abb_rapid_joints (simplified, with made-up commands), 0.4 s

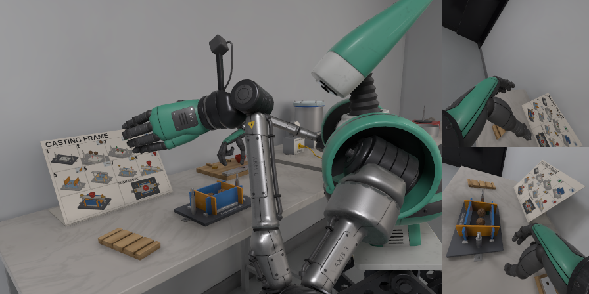R joints 24 68 4 96 96 -81 -16, 480 -387 119, -12 24 -96, 88 48 1, 53, tips 15 13 124, 23 80 125, 6 81 125, -10 41 66, -21 39 60. L joints 38 41 18 142 49 -92 109, 465 253 373, 68 -70 -23, -69 -71 14, 96, tips 15 12 123, 21 -106 124, 4 -106 125, -13 -107 122, -28 -104 102. Torso joints 228. Base. Camera 156 823 455, 29 -93 -21, -96 -29 -4
T_ROB_R: MoveAbsJ [24.2,68.0,3.9,96.0,96.5,-81.2,-15.9], v10, fine, tool0;
T_ROB_R: g_MoveTo 52.9;
T_ROB_R: Set_thumb [14.9,12.8,124.4];
T_ROB_R: Set_index [23.5,80.5,125.1];
T_ROB_R: Set_middle [6.3,81.1,125.1];
T_ROB_R: Set_ring [-9.7,40.6,66.3];
T_ROB_R: Set_little [-21.1,38.8,59.8];
T_ROB_L: MoveAbsJ [38.3,41.5,17.6,141.5,48.5,-92.5,109.0], v10, fine, tool0;
T_ROB_L: g_MoveTo 96.0;
T_ROB_L: Set_thumb [15.0,12.0,123.1];
T_ROB_L: Set_index [21.1,-105.6,124.2];
T_ROB_L: Set_middle [4.0,-106.2,125.3];
T_ROB_L: Set_ring [-12.6,-106.9,121.5];
T_ROB_L: Set_little [-28.2,-104.4,102.2];
Set_torso [228.2];
Set_base [0.0,0.0,0.0];

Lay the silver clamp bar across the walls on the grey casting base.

T_ROB_R: MoveAbsJ [9.2,70.1,18.6,97.0,86.4,-75.4,-5.7], v200, fine, tool0;
T_ROB_R: Set_thumb [15.0,12.9,124.4];
T_ROB_R: Set_index [23.5,80.6,125.1];
T_ROB_R: Set_middle [6.3,81.2,125.0];
T_ROB_R: Set_ring [-9.8,40.7,66.0];
T_ROB_R: Set_little [-20.9,38.7,59.8];
T_ROB_L: MoveAbsJ [38.4,41.5,17.6,141.5,48.5,-92.5,109.1], v10, fine, tool0;
Set_base [0.0,0.1,0.0];
